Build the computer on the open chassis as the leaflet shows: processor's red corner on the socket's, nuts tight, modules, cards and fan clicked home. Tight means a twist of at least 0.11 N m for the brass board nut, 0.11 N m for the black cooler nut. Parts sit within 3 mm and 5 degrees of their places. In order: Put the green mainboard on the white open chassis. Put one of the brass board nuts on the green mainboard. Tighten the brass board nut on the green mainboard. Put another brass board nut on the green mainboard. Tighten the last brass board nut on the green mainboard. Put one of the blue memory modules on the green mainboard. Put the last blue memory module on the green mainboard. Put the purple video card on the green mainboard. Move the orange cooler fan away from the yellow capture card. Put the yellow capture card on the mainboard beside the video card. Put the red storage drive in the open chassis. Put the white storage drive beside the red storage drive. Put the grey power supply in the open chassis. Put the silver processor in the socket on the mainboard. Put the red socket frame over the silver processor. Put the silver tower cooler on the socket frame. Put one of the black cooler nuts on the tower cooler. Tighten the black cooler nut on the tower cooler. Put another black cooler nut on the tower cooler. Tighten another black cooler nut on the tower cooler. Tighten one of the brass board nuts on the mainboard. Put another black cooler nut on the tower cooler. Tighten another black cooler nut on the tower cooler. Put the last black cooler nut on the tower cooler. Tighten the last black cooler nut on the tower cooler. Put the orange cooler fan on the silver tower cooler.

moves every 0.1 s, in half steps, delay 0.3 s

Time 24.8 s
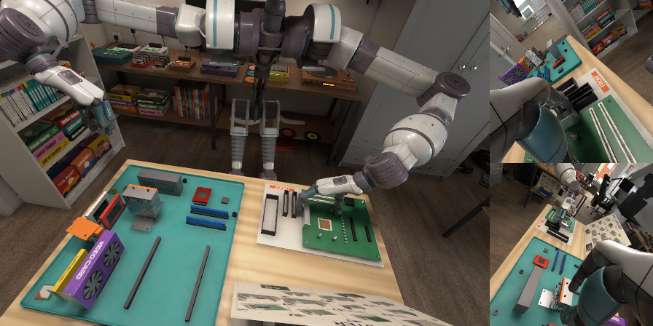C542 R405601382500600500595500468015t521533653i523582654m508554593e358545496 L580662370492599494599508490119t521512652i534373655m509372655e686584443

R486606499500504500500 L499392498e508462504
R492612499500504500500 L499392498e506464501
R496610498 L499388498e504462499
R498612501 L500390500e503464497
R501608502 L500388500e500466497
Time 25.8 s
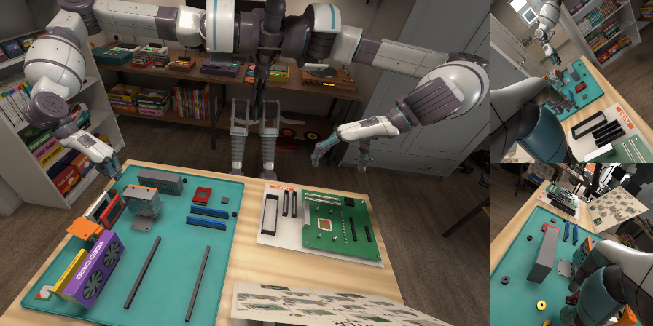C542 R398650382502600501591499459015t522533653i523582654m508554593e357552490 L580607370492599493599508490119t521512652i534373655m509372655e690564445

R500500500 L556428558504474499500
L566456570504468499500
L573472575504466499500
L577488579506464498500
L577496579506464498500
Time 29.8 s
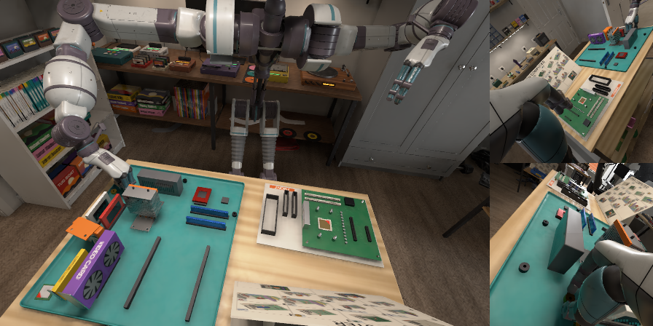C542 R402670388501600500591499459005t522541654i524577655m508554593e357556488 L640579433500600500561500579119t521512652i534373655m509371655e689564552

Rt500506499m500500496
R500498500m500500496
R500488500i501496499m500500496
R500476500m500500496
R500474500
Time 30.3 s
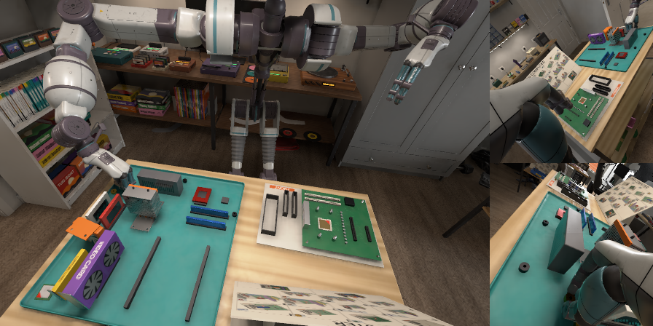C542 R402670388501600500591499459004t521542653i524577655m508555588e357556487 L640579433500600500561500579119t521512652i534373655m509371655e689564552

R500478500i500495499m500500497
R500488500
R500496500
hold
hold
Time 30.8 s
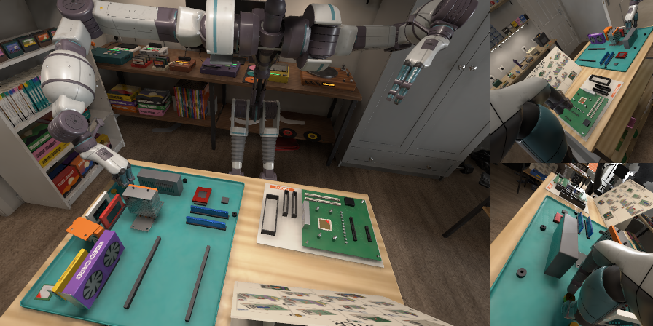C542 R402665388501600500591499459003t521542653i523577655m509555583e357554489 L640579433500600500561500579119t521512652i534373655m509371655e689564552

R500490500
R500482500
R500480500
R500486500
hold
R500498500
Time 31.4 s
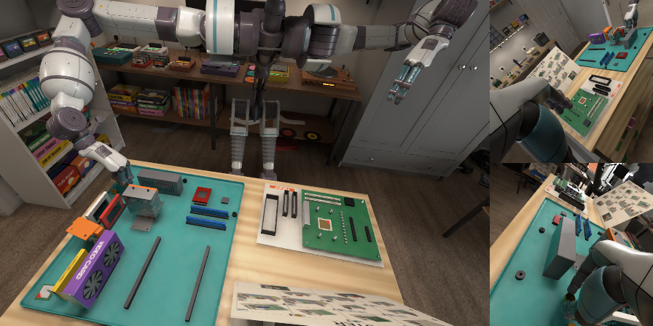C542 R402662388501600500591499459003t521542653i523577655m509555582e357553490 L640579433500600500561500579119t521512652i534373655m509371655e689564552

hold
hold
B496500495
B484500481
B468500463
R498496510497500500500 B457500450
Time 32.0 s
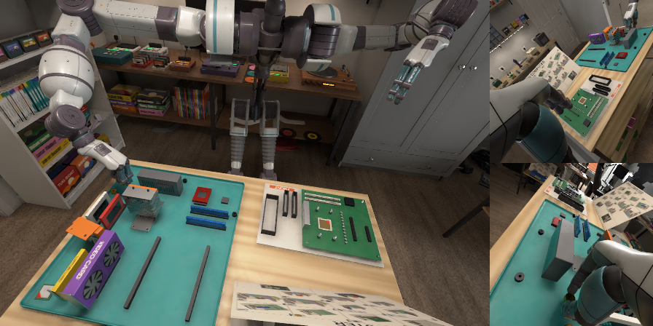C542 R402661388501600500591499459003t521542653i523577655m509555582e357552492 L640579433500600500561500579119t521512652i534373655m509371655e689564552

B454499448
B460499456
B475500472
hold
hold
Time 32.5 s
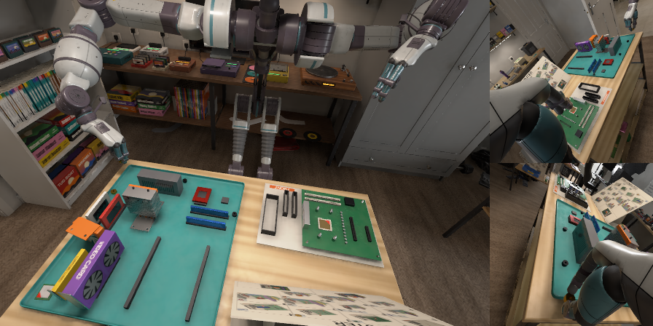C542 R386661423501600500585499448003t521542653i523577655m509555582e355552530 L628579436500600500571500570119t521512652i534373655m509371655e693564546

hold
hold
hold
R501496507
hold
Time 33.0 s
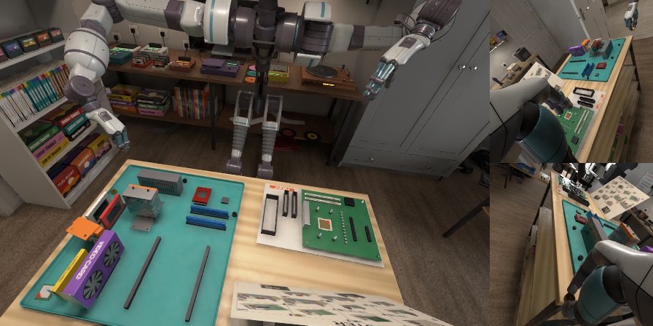C542 R382661435501600500582499443003t521542653i523577655m509555582e356552545 L624580435500600500575500567119t521512652i534373655m509371655e694564544

hold
hold
hold
R500482503
R506464498
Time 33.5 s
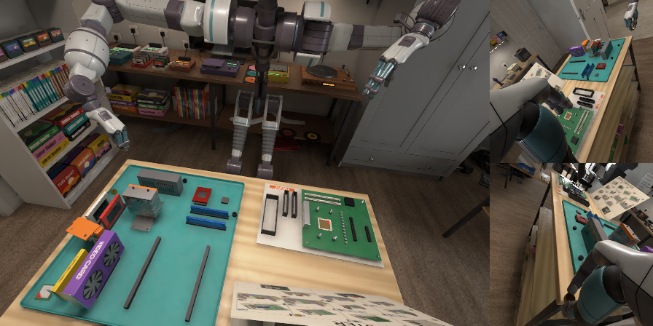C542 R382661436501600500582499443003t521542653i523577655m509555582e356552545 L624579437500600500575500567119t521512652i534373655m509371655e694564545

R525450487500498500500
R551446473500496500500
R573456460500496500500
R590470451500494500500
R597484448502494499500
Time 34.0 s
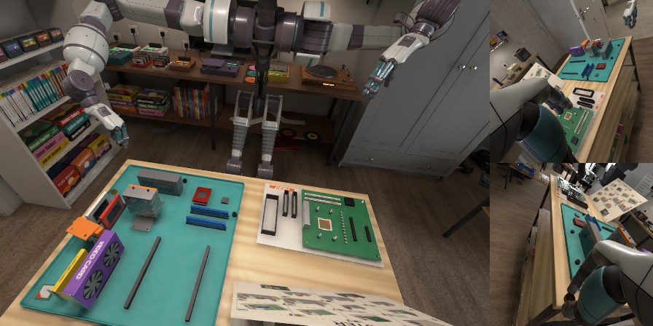C542 R384654435501600500583499444003t521542653i523577655m509555582e357550546 L624579437500600500575500567119t521512652i534373655m509371655e694564544

R600492448500494497500
R600496448499494498500
R600498448497494500500
R600500448500494500500
R600498448500494500500e510576421
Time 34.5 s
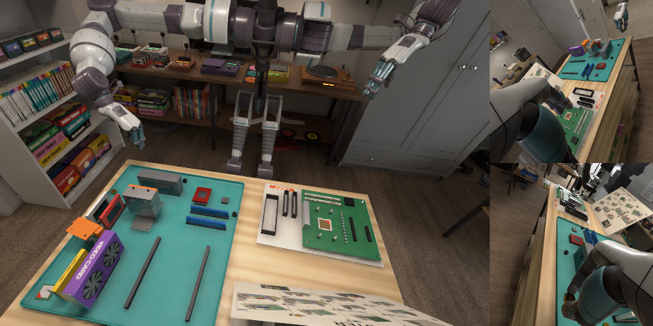C542 R408647423501600500586499448003t521542653i523577655m509555582e355561537 L624579437500600500575500567119t521512652i534373655m509371655e694564544

R599500446499494498500e516570416
R599500446497494500500e522570414
R600500451500494500500e528566409
R601498449500494500500e533560405
R600498448497494500500
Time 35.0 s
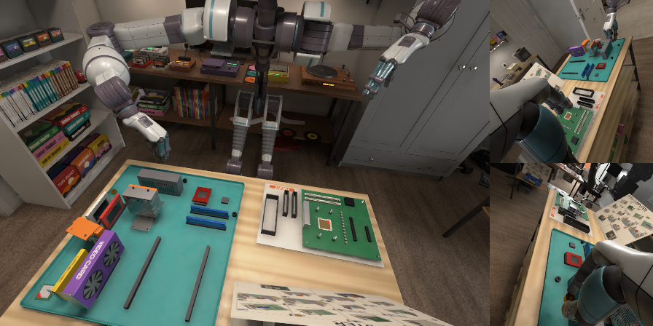C542 R435647408501600500588499453003t521542653i523577655m509555582e357582516 L624579437500600500575500567119t521512652i534373655m509371655e694564544

R598502449497492500500
R597498448499494498500
R598500449500494500500
R598500449500494500500e558532404
R600498448497494500500
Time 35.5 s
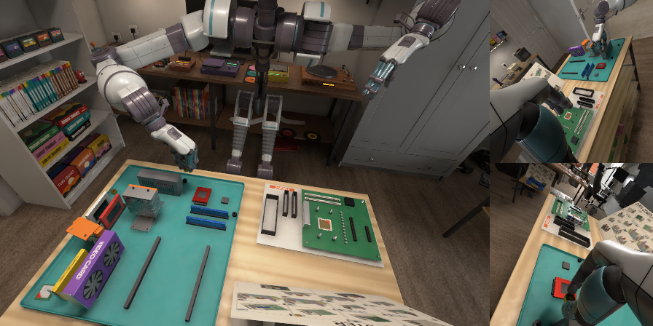C542 R461647394501600500591499459003t521542653i523577655m509555582e367599491 L624579437500600500575500567119t521512652i534373655m509371655e694564544

R600498448497494500500
R600500448499494498500
R600500448500494500500
R598500449498494501500
R600498448497494500500e579504423
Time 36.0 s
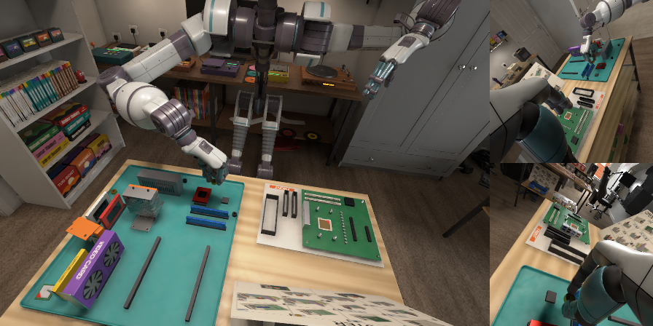C542 R488647380501600500593499464003t521542653i523577655m509555582e383608465 L624579437500600500575500567119t521512652i534373655m509371655e694564544

R598500449497494500500
R598500449497494500500
R598502449499494498500
R600500448499494498500
R600500448497494500500
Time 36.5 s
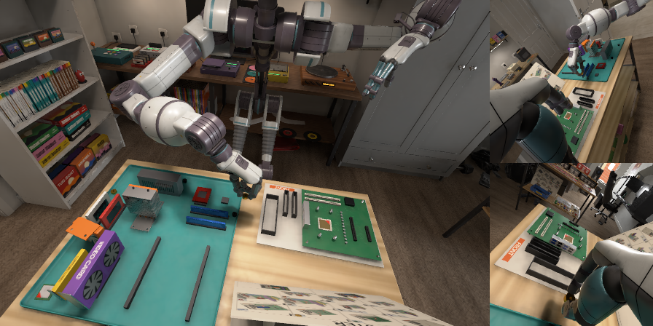C542 R515646366501600500595499470003t521542653i523577655m509555582e405611443 L624579437500600500575500567119t521512652i534373655m509371655e694564544

R599500446497494500500e594484445
R597502448497494500500
R594504450497494500500
R589510454497494500500
R572518461
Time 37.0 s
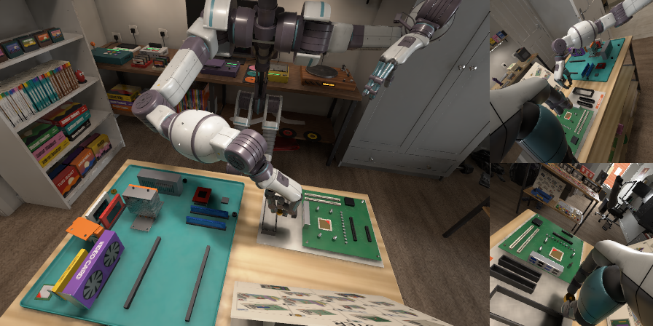C542 R542647352501600501597499476003t521542653i523577655m509555582e431611426 L624579437500600500575500567119t521512652i534373655m509371655e694564544

R549528472499498498500
R524540485
R506550495
R497546500497500500500
R496534501e497510505
